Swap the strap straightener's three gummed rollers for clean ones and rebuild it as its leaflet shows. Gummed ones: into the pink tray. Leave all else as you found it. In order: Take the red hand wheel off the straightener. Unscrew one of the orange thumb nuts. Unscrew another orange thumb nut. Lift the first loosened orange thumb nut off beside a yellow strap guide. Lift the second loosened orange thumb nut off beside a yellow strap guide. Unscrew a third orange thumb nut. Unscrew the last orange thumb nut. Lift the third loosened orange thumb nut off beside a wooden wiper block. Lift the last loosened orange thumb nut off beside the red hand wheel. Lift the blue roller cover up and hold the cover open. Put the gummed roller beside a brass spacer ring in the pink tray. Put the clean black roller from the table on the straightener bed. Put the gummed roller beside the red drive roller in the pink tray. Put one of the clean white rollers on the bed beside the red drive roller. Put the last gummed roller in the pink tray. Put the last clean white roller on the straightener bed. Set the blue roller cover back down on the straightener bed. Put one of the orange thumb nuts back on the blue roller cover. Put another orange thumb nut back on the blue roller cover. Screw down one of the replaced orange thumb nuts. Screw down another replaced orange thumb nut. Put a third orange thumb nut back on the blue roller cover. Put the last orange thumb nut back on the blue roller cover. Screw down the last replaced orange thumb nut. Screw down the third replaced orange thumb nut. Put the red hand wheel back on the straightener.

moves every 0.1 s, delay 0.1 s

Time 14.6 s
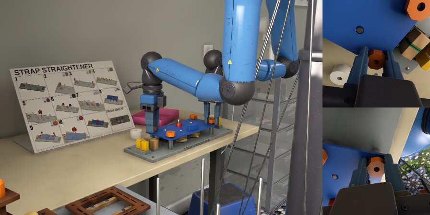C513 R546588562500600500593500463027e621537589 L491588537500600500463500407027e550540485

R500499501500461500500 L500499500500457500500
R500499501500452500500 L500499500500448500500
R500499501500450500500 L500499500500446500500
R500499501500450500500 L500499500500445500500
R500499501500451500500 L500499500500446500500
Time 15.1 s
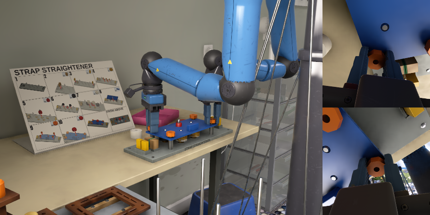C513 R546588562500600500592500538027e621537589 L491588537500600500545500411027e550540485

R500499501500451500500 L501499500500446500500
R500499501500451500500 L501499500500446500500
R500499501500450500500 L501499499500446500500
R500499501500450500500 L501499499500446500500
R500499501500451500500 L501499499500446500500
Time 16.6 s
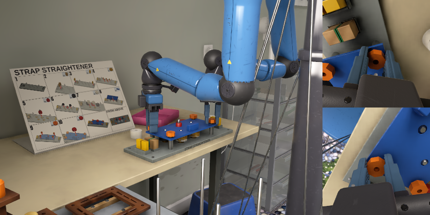C513 R546588562500600500400500493027e621537589 L491588537500600500460500592027e550540485

R500499501500450500500 L501499500501446500500
R500499501500450500500 L501499500500446500500
R500499501500451500500 L501499500500446500500
R500499501500451500500 L501499500500446500500
R500499501500451500500 L501499500500446500500
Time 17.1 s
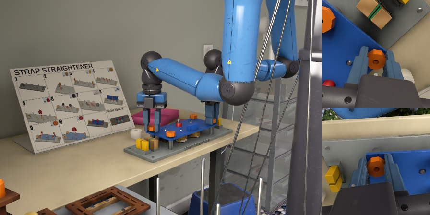C513 R546588562500600500447500415027e621537589 L491588537500600500401500513027e550540485

R500499501500450500500 L501499501500446501500
R500499501500454500500 L501499501500450501500
R500499501500472500500 L501499500500469501500
R500499501500490500500 L501499500500489501500
hold
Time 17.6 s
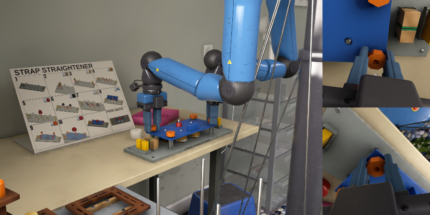C513 R546588562500600500516500401027e621537589 L491588537500600500421500439027e550540485

hold
R500500500500500500500
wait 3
R500500500500500500512 L501499500500501500512
hold
hold
L500500501
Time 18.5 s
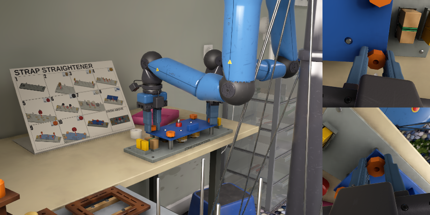C513 R546588562500600500517500402027e621537589 L491588537500600500421500438034e551540485

hold
hold
R501499500500502500500 L500499500500501500500
R501499500500520500500 L500499499500519500500
R500499500500542500500 L500500499500542500500
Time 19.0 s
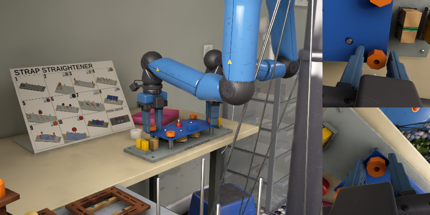C513 R546588562500600500516500401039e621537589 L491588537500600500421500439039e550540485

R499500500500553500500 L500500499500553500500
R500500500500556500500 L500500500500555500500
R500500500500556500500 L500500500500556500500
R500499500500556500500 L500500500500557500500
R500499500500557500500 L500499500500557500500
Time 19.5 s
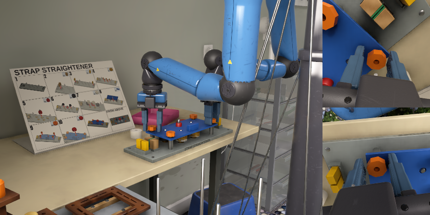C513 R546588562500600500429500429039e621537589 L491588537500600500404500528039e551540485

R500500500500556500500 L500499500500556500500
R500500500500556500500 L500500500500556500500
R500500500500556500500 L500500500500556500500
R500500500500556500500 L500500500500556500500
R500500500500556500500 L500500500500556500500
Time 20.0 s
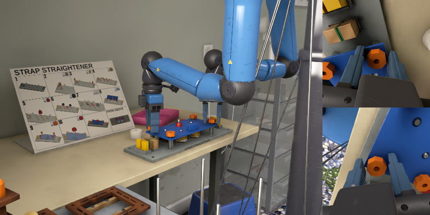C513 R546588562500600500404500528039e621537589 L491588537500600500479500598039e551540485

R500499500500556500500 L500500500500556500500
R500499500500556500500 L500499500500556500500
R500500500500556500500 L500499500499556500500
R500500500499556500500 L500500500499556500500
R500500500499557500500 L500500500500556500500
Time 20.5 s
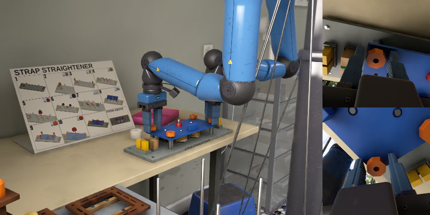C513 R546588562500600501478499598039e620537589 L491588537500600500576500565039e551540485

R501500500500556500500 L500500500500556500500
R501500500500556500500 L500500500500556500500
R500500500500556500500 L500500500500556500500
R500500500500556500500 L500499500500556500500
R500499500500554500500 L500499500500555500500
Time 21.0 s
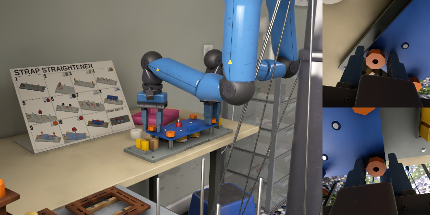C513 R546588562500600500576500565039e621537589 L491588537500600500594500465039e551540485

R500499500500537500500 L500500500500537500500
R500500500500515500500 L501500500500514500500
L501500500500503500500
hold
hold
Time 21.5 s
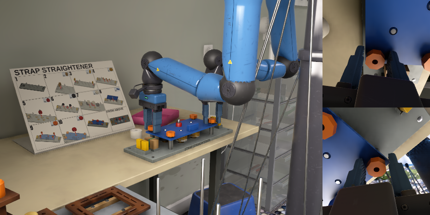C513 R546588562500600500599500516039e621537589 L491588537500600500561500421039e551540485

R500500500500500500461 L500500500500499500461
hold
hold
hold
hold
hold
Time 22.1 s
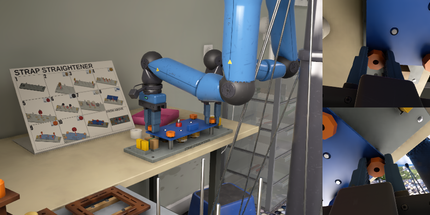C513 R546588562500600500599500516027e621537589 L491588537500600500562500421027e551540485

R500499500500498500500 L500499499500499500500
R500499500500480500500 L500499499500481500500
R500499500500458500500 L500499499500458500500
R500499500500447500500 L501499499500447500500
R501499500500445500500 L501499499500444500500
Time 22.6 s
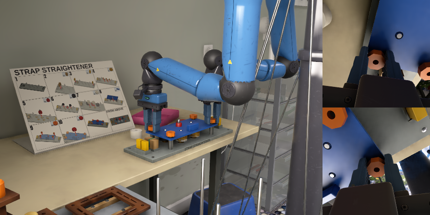C513 R546588562500600500589500546027e620537589 L491588537500600500582500443027e551540485

R501499500500444500500 L501499499500443500500
R501499500500444500500 L501499499500443500500
R501499500500444500500 L501499499500443500500
R501499500500444500500 L501499499500443500500
R501499500500444500500 L501499499500443500500
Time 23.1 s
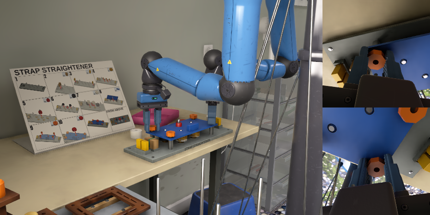C513 R546588562500600500503500600027e620537589 L491588537500600500589500545027e550540485

R501499500500443500500 L502499499500443500500
R501499501500443500500 L502499499500443500500
R501499501500444500500 L502499499500443500500
R501499501500444500500 L502499499500443500500
R500499501500444500500 L502499499500443500500
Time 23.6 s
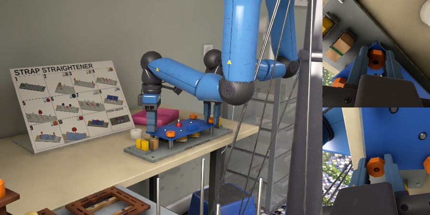C513 R546588561500600500413500550027e621537589 L491588537500600500504500600027e550540485

R500499501500444500500 L502499500500443500500
R500499501500444500500 L502499500500443500500
R500499501500444500500 L502499500500443500500
R500499501500444500500 L502499500500443500500
R500499501500443500500 L502499500500443500500
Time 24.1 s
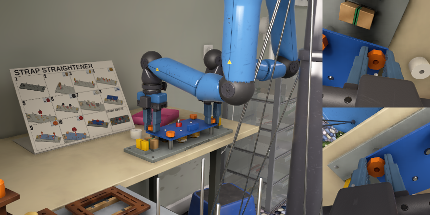C513 R546588561500600500414500448027e621537589 L491588537500600500414500551027e550540485

R500499501500444500500 L501499500500443500500
R500499501500444500500 L501499500500443500500
R499499501500445500500 L501499500500445501500
R499499500500463500500 L501499500500463501500
R499499500500486500500
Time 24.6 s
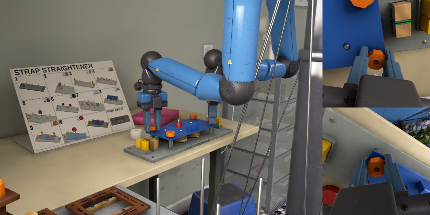C513 R546587562500600500504500400027e621537589 L491588537500600500414500449027e550540485

hold
L501499500500500500500
hold
R499499500500500500512 L501499500500500500512
hold
